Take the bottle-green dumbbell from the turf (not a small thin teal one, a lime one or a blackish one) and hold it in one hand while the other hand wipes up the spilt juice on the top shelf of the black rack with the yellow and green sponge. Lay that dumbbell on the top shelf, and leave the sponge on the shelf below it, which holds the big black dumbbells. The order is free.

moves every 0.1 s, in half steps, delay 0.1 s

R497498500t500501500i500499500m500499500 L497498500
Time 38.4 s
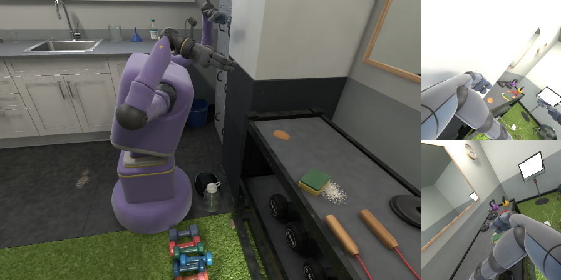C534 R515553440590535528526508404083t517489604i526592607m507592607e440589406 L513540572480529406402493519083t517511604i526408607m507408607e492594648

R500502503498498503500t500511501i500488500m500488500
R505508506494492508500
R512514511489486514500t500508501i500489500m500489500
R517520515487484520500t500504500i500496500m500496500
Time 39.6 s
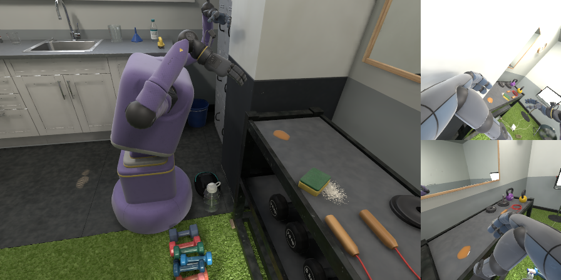C534 R524570448555573540558501419061t517502606i526578607m507578607e447587405 L513540572480529406402493519083t517511604i526408607m507408607e492594648

R515546513486476522500
R515548513486476522500
R513552510488474523500
R511554508488474523500
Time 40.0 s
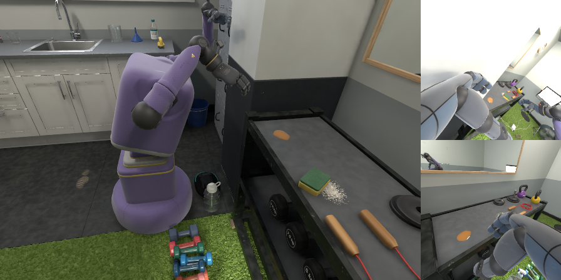C534 R527581450533585540572505430061t517502606i526578607m507578607e452588405 L513540572480529406402493519083t517511604i526408607m507408607e492594648

R510558507486474522500
R508560506486474522500
R506564502489474522500
R504570501491474523500
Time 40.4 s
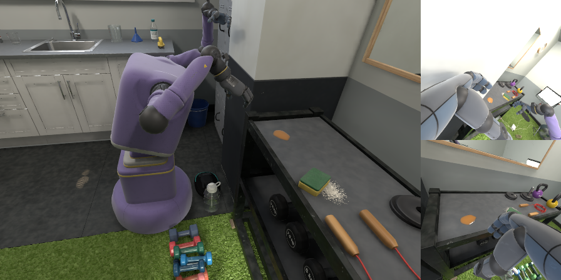C534 R530595452510593536583512445061t517502606i526578607m507578607e457591405 L513540572480529406402493519083t517511604i526408607m507408607e492594648

R501572498489474522500
R497576498489472522500
R494576495489472522500
R492580494489472522500
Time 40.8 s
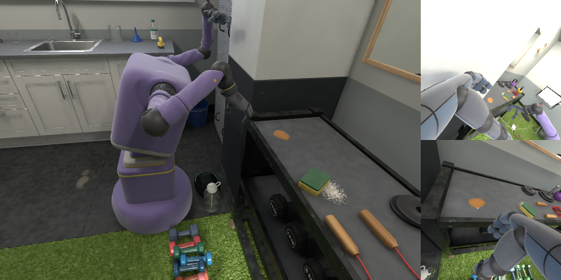C534 R530611451487595528589524462061t517502606i526578607m507578607e458593404 L513540572480529406402493519083t517511604i526408607m507408607e492594648

R490584493492472521500
R486586492492472521500
R483586490492472521500
R478588489493470520500
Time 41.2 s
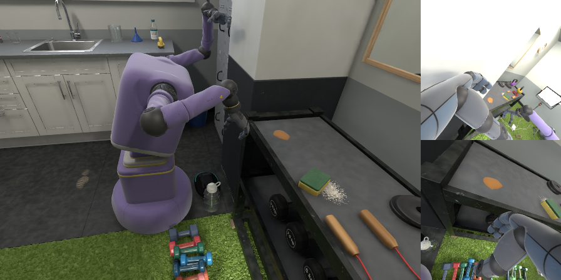C534 R527630449467593517591537479061t517502606i526578607m507578607e457593404 L513540572480529406402493519083t517511604i526408607m507408607e492594648

R476590489493470520500
R473590490493470520500
R471590489494468518500
R470592487495468516500
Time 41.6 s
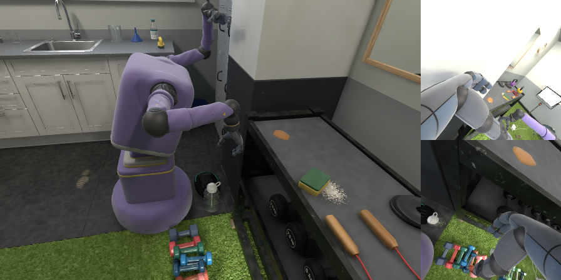C534 R522650446450587504587550497061t517502606i526578607m507578607e459593404 L513540572480529406402493519083t517511604i526408607m507408607e492594648

R467592488497468515500
R466592489498466513500
R466592489498466513500
R464594491497464510500
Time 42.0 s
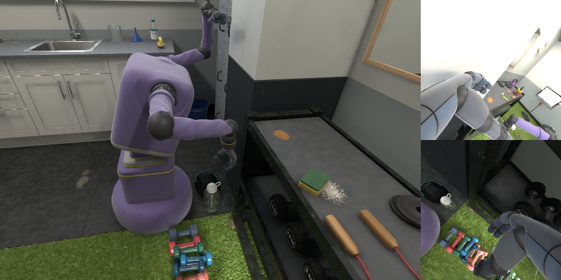C534 R515670443442581488579559517061t517502606i526578607m507578607e462596404 L513540572480529406402493519083t517511604i526408607m507408607e492594648

R464594491498464509500
R466594492498464509500
R465596494500464507500
R466596495499464504500
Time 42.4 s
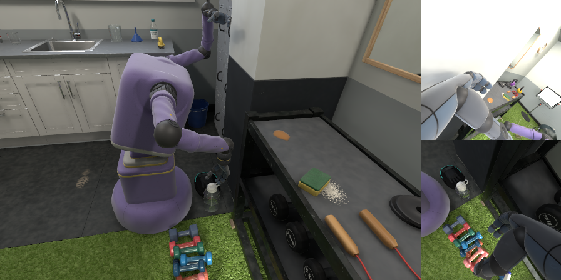C534 R509692440442576472567565536061t517502606i526578607m507578607e467604405 L513540572480529406402493519083t517511604i526408607m507408607e492594648

R468596496500464503500
R468596499500462503500
R470596500500462500500
R472596501501462498500
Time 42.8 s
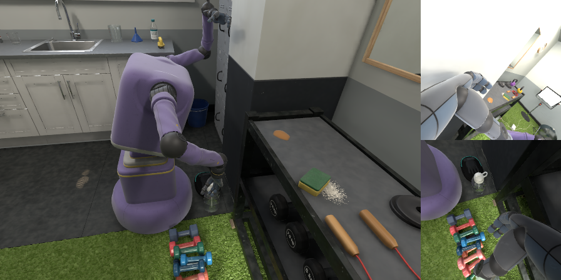C534 R502713439449574457552567553061t517502606i526578607m507578607e471617406 L513540572480529406402493519083t517511604i526408607m507408607e492594648

R472596504500464497500e513566520
R471598506500464497500
R472596507501462496500
R470594507501462496500
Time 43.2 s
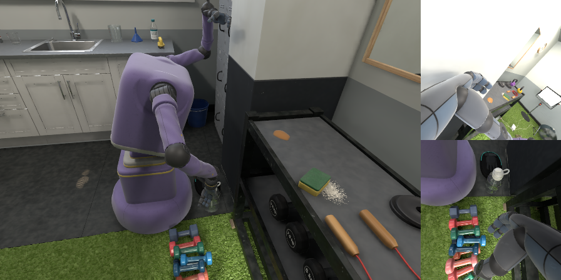C534 R497736439464575445537566566061t517502606i526578607m507578607e473631410 L513540572480529406402493519083t517511604i526408607m507408607e491594648

R468592509499462494500
R464592511498462496500
R462588511498464496500
R462586511496464495500
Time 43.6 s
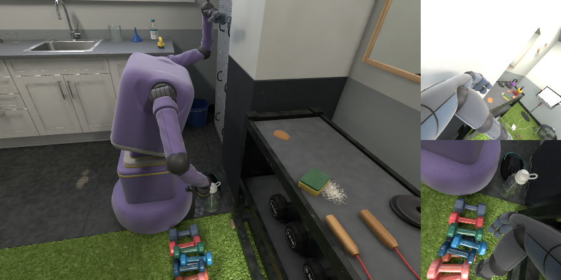C534 R491757441483575437519566573061t517502606i526578607m507578607e472646416 L513540572480529406402493519083t517511604i526408607m507408607e491594648

R456584512495464496500
R450582513497462498500
R448572514497464500500
R446564512496468502500
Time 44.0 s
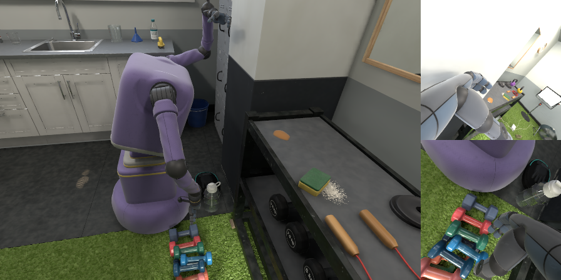C534 R481775443502574432500568574061t517502606i526578607m507578607e469660426 L513540572480529406402493519083t517511604i526408607m507408607e491594648

R456548510497474500500
R465532507497482500500
R482518504498490499500
R492506501
